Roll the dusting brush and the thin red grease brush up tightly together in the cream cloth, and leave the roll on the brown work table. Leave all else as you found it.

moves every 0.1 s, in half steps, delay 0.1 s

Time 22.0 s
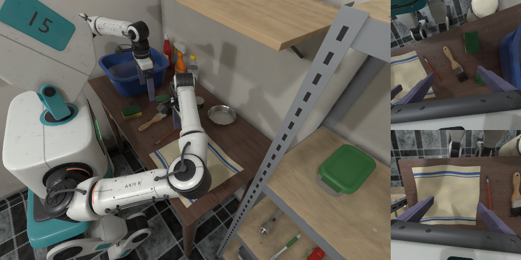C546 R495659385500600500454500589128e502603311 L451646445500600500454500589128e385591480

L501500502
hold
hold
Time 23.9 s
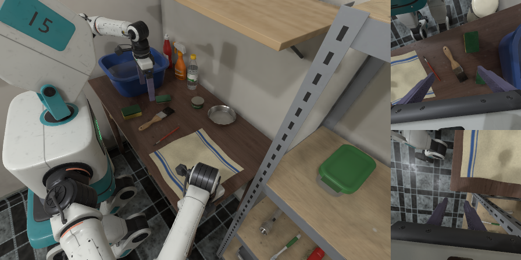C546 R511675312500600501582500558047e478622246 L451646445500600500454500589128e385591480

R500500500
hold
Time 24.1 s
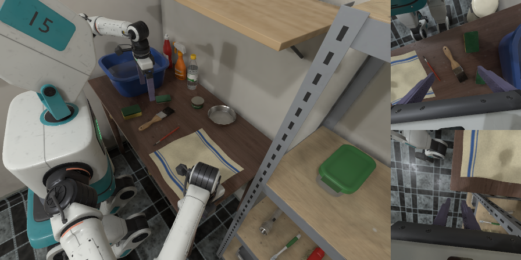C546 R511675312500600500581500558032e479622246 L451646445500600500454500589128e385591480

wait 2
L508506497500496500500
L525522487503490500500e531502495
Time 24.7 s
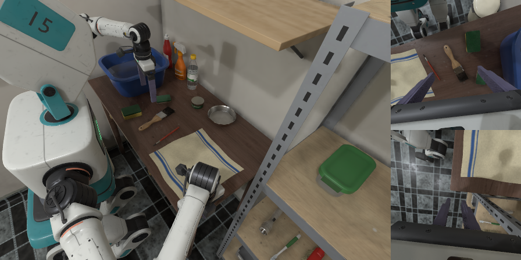C546 R511675312500600500581500558032e479622246 L453649444500600501451499587128e388591479

L574578439502472499500e599530480
L572588422499472498500e600540474
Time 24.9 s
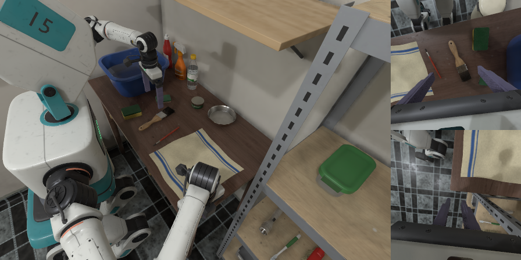C546 R511675312500600500581500558032e479622246 L460655439499600503442497582128e398593477

L560584416496474498500e590546471
L545570423495480496500e568542475
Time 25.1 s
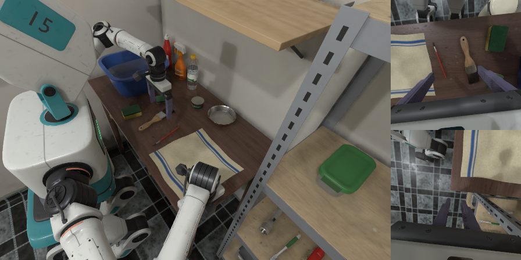C546 R511674313500600500581500558032e479622246 L468665431498600503434497575128e409597474

L529546444495486496500e543532484
L513522473
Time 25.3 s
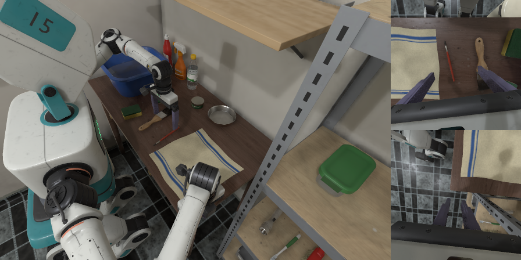C546 R511675312500600500581500558032e479622246 L473673422499600501428498569128e418602471

hold
L499500498
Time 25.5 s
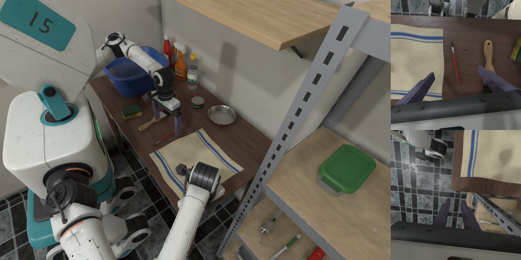C546 R511675312500600500581500558032e479622246 L475676419499600500426499567128e420604469

hold
L500500500499500498460
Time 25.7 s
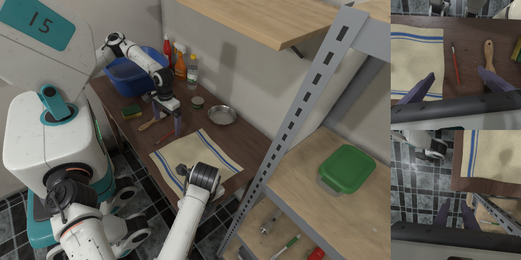C546 R511675312500600500581500558032e479622246 L475676418499600500426499567128e420604470

L499520498499498498460
L497554500500498500460
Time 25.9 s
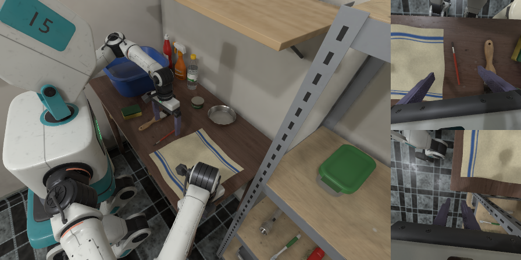C546 R511675312500600500581500558032e479622246 L475676418500600500426500567128e420604470

L497570500500498500500
L499564498499498498460
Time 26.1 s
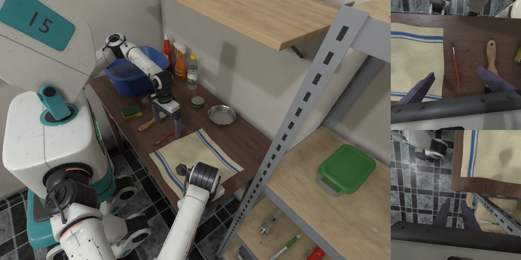C546 R511675312500600500581500558032e479622246 L474684418500600500425500566115e421609471

L500548500499498498460
L498534501500500500460
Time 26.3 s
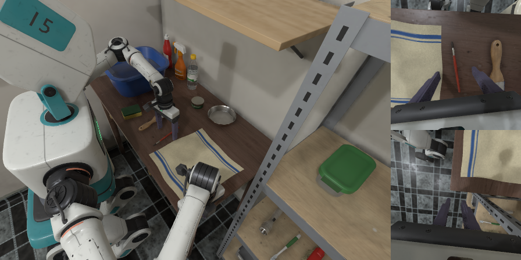C546 R511675312500600500581500558032e479622246 L474689418500600499425501566086e421610471

L500520500500500500463
L500508500
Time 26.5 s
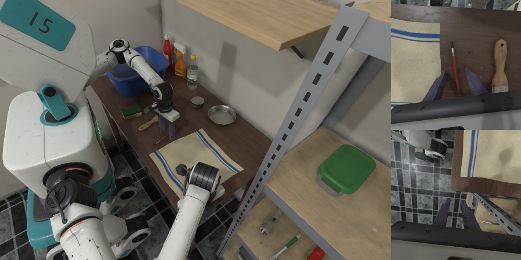C546 R511675312500600500581500558032e479622246 L474693418500600499425501566046e422612471

hold
L500508500500500500471
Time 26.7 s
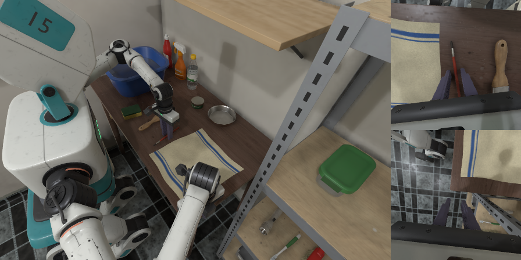C546 R511674312500600500581500558032e479622246 L474693418500600500425500566028e422612471

hold
hold
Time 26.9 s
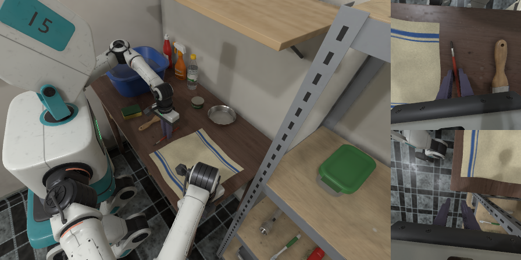C546 R511675312500600500581500558032e479622246 L474693418500600500425500566008e422612471

hold
hold
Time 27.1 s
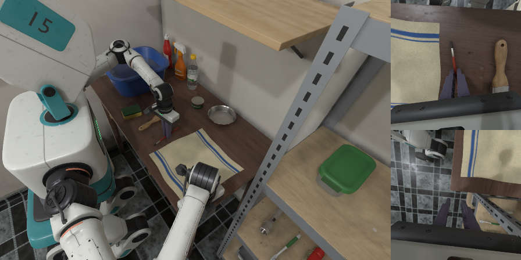C546 R511675312500600500581500558032e479622246 L474693418500600500425500566008e422612471

hold
L505488494
L513468483499494498500
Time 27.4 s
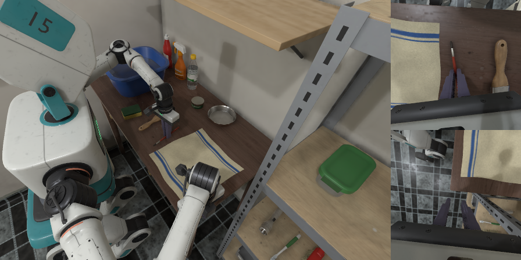C546 R511675312500600500581500558032e479622246 L474693418500600500425500566008e422612471

L530452463499466498500
L543450444500436500500e544464445
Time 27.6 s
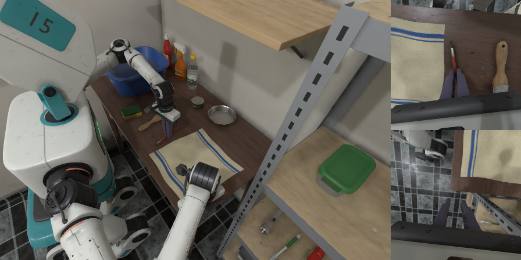C546 R511674312500600500581500558032e479622246 L477687414501600499417501556007e425610468

L554462431501422502500e554464428
L559476425500418500500
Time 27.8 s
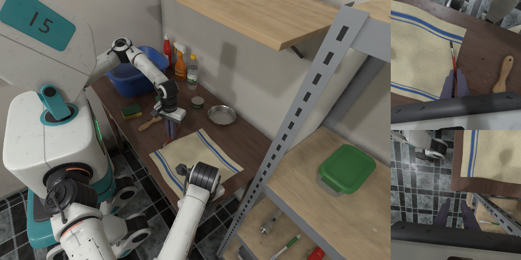C546 R511675312500600500581500558032e479622246 L481683408500600500407500537007e428607464

L561490424499416498500
L561500424498416497500
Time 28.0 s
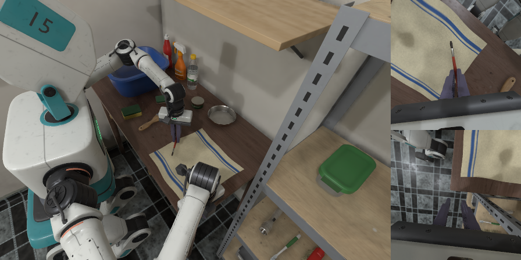C546 R511675312500600500581500558032e479622246 L488681400499600500400499506007e434605455

L561512424499416498500
L559524428499420498500
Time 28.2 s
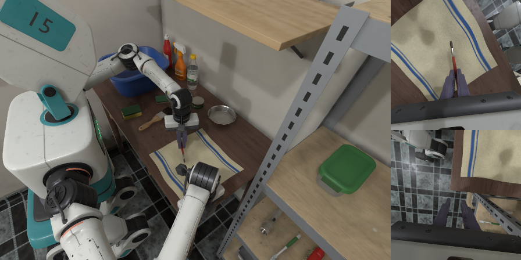C546 R511674312500600500581500558032e479622246 L494681391500600500404500474007e440605445

L546534441500446497500
L534538458500474497500
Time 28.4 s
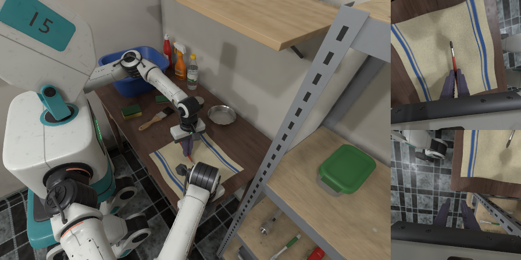C546 R511675312500600500581500558032e479622246 L500684383499600500415499448007e444607435

L521538475499490498500
L512532489
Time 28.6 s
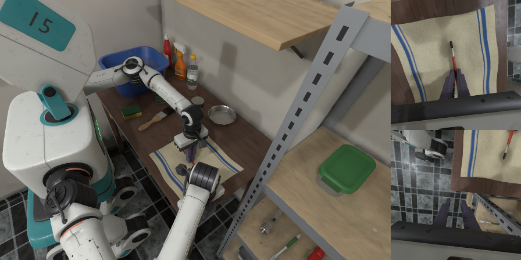C546 R511675312500600500581500558032e479622246 L503689379500600500419500442007e447610429

L503520498
hold
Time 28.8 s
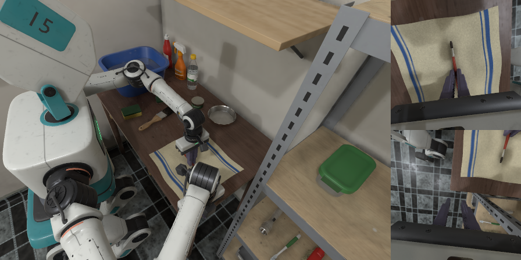C546 R511675312500600500581500558032e479622246 L504692378500600500419500442007e448612427

hold
hold
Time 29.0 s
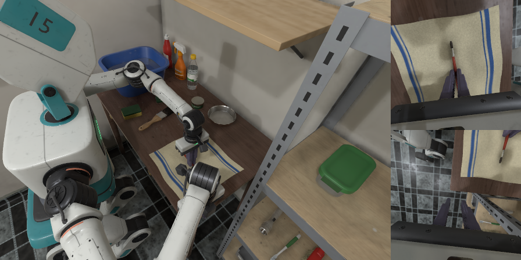C546 R511675312500600500581500558032e479622246 L504692378500600500419500442007e448612427

L500500500500500500514
hold
hold
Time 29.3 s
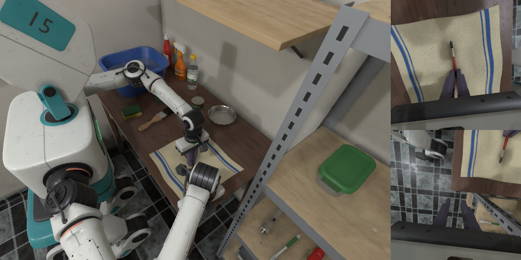C546 R511675312500600500581500558032e479622246 L504692378500600500419500442009e448612427

hold
L500498500
L500486500
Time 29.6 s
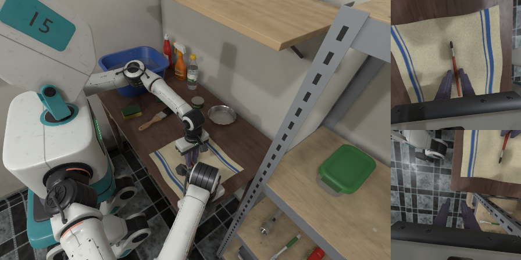C546 R511675312500600500581500558032e479622246 L504692378500600500419500442021e448612427

L495470506500496500503
L469450535500476500500
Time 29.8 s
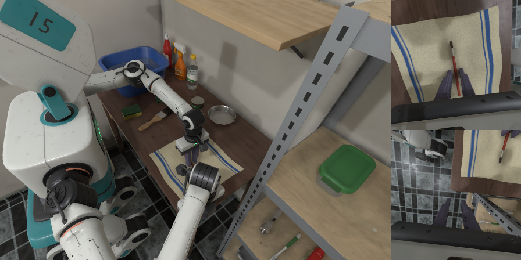C546 R511675312500600500581500558032e479622246 L504691378500600500419500442021e448612427

L441440568500452500514e454432583
L420450591500428500500
